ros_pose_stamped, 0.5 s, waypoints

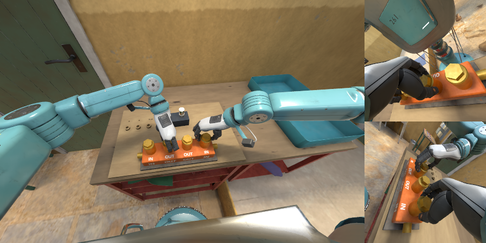R 400 -138 109, 0 0 -100, 45 90 0, 35, tips 5 22 123, 26 72 125, 6 72 125. L 400 13 110, 0 -2 -100, 92 39 -1, 36, tips 25 -21 124, 24 -73 125, 5 -71 125. Base. Head -8 51. Camera 160 -10 536, 62 -8 -78, -13 -99 0
right_pose: {position: {x: 0.4000, y: -0.1379, z: 0.1090}, orientation: {x: 0.229, y: 0.973, z: 0.001, w: 0.002}}
right_gripper: {position: 0.0350}
right_thumb: {thumb_x: 0.0051, thumb_y: 0.0218, thumb_z: 0.1232}
right_index: {index_x: 0.0257, index_y: 0.0716, index_z: 0.1252}
right_middle: {middle_x: 0.0061, middle_y: 0.0722, middle_z: 0.1251}
left_pose: {position: {x: 0.3998, y: 0.0132, z: 0.1095}, orientation: {x: 0.551, y: 0.835, z: -0.009, w: 0.008}}
left_gripper: {position: 0.0356}
left_thumb: {thumb_x: 0.0251, thumb_y: -0.0214, thumb_z: 0.1242}
left_index: {index_x: 0.0236, index_y: -0.0727, index_z: 0.1253}
left_middle: {middle_x: 0.0048, middle_y: -0.0713, middle_z: 0.1247}
base: {forward: 0.0000, left: 0.0000, turn_left: 0.000}
head: {pan: -0.132, tilt: 0.893}

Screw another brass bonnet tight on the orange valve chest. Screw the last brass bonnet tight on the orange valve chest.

right_pose: {position: {x: 0.3990, y: -0.1380, z: 0.1090}, orientation: {x: 0.235, y: 0.972, z: -0.001, w: 0.001}}
right_gripper: {position: 0.0472}
right_thumb: {thumb_x: 0.0073, thumb_y: 0.0138, thumb_z: 0.1236}
right_index: {index_x: 0.0255, index_y: 0.0790, index_z: 0.1253}
right_middle: {middle_x: 0.0062, middle_y: 0.0800, middle_z: 0.1254}
left_pose: {position: {x: 0.3993, y: 0.0129, z: 0.1093}, orientation: {x: 0.556, y: 0.831, z: -0.009, w: 0.008}}
left_gripper: {position: 0.0470}
left_thumb: {thumb_x: 0.0220, thumb_y: -0.0137, thumb_z: 0.1243}
left_index: {index_x: 0.0239, index_y: -0.0792, index_z: 0.1253}
left_middle: {middle_x: 0.0052, middle_y: -0.0781, middle_z: 0.1250}
base: {forward: 0.0001, left: 0.0000, turn_left: 0.000}
head: {pan: -0.131, tilt: 0.892}
